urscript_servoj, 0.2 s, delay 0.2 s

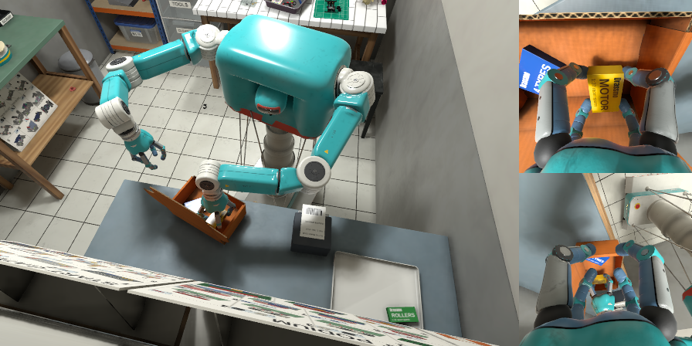R joints 71 54 -46 92 96 -101 -79, 491 -228 955, -8 21 -97, -64 74 21, 39, tips 0 -26 124, 27 0 123, 0 26 124, -27 0 124. L joints 78 16 -63 71 66 -94 17, 522 21 832, 11 4 -99, -66 75 -4, 57, tips 0 35 122, 35 0 123, 0 -35 123, -35 0 123. Torso joints 376. Base. Camera 821 360 1747, -47 -27 -84, -48 88 -2
servoj([1.2463, 0.9491, -0.8036, 1.5996, 1.6737, -1.7589, -1.3792]) # right
rq_move(176) # right
set_thumb([0.000, -0.026, 0.124]) # right
set_index([0.027, 0.000, 0.123]) # right
set_middle([0.000, 0.026, 0.124]) # right
set_ring([-0.027, 0.000, 0.124]) # right
servoj([1.3634, 0.2845, -1.0967, 1.2324, 1.1574, -1.6365, 0.3038]) # left
rq_move(140) # left
set_thumb([0.000, 0.035, 0.122]) # left
set_index([0.035, 0.000, 0.123]) # left
set_middle([0.000, -0.035, 0.123]) # left
set_ring([-0.035, 0.000, 0.123]) # left
set_torso([0.376])
set_base([0.000, 0.000, 0.0000])

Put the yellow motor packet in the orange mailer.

servoj([1.2443, 0.9486, -0.8043, 1.5993, 1.6725, -1.7573, -1.3803]) # right
rq_move(177) # right
servoj([1.3246, 0.2711, -1.1425, 1.2037, 1.1334, -1.5639, 0.2973]) # left
rq_move(170) # left
set_thumb([0.000, 0.023, 0.119]) # left
set_index([0.016, -0.001, 0.116]) # left
set_middle([-0.002, -0.016, 0.117]) # left
set_ring([-0.016, -0.001, 0.117]) # left
set_torso([0.377])
set_base([0.000, 0.000, 0.0003])
